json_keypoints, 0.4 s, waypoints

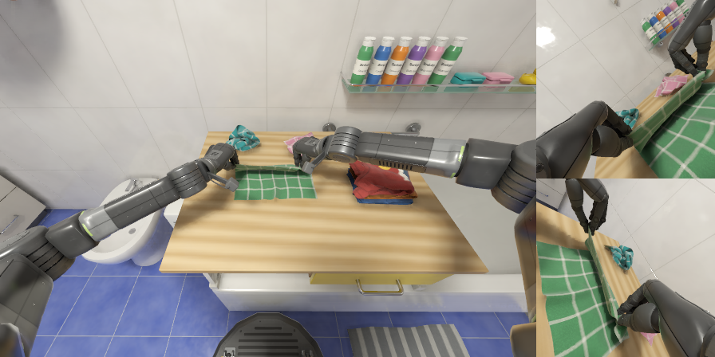R 592 -111 901, 23 -1 -97, 76 62 18, 0, tips 14 40 126, 23 52 126, 3 52 127, -12 47 122, -27 49 110. L 583 115 912, 48 -17 -86, -81 28 -51, 0, tips 13 -41 125, 22 -51 126, 4 -47 125, -13 -47 122, -28 -49 109. Base. Head 0 45. Camera 98 0 1372, 67 0 -74, 0 -100 0
{"right": {"points": [564.4, -109.6, 1017.9, 584.6, -116.8, 899.4, 599.8, -104.4, 902.9], "thumb": [14.2, 40.3, 126.0], "index": [23.1, 51.8, 126.2], "middle": [3.5, 51.6, 126.5], "ring": [-12.3, 46.7, 121.8], "little": [-27.2, 48.8, 109.6]}, "left": {"points": [524.7, 135.0, 1014.6, 574.8, 117.8, 906.4, 591.0, 112.2, 916.7], "thumb": [13.3, -41.0, 124.9], "index": [22.2, -50.9, 125.9], "middle": [4.1, -47.4, 124.9], "ring": [-12.5, -46.8, 121.7], "little": [-27.8, -49.0, 109.5]}, "base": [0.0, 0.0, 0.000], "head": [0.002, 0.784]}

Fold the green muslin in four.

{"right": {"points": [537.5, -110.5, 993.8, 560.7, -118.3, 875.9, 574.2, -104.0, 879.3], "thumb": [16.4, 58.5, 120.1], "index": [20.4, 40.1, 122.1], "middle": [4.2, 46.1, 123.9], "ring": [-12.1, 47.2, 121.8], "little": [-27.1, 49.8, 109.6]}, "left": {"points": [489.1, 138.4, 983.2, 544.5, 118.3, 878.2, 560.1, 112.7, 889.4], "thumb": [15.9, -52.0, 121.7], "index": [20.7, -43.0, 123.1], "middle": [4.1, -46.6, 125.0], "ring": [-12.5, -47.0, 121.6], "little": [-27.7, -49.8, 109.4]}, "base": [-0.6, -0.1, 0.000]}
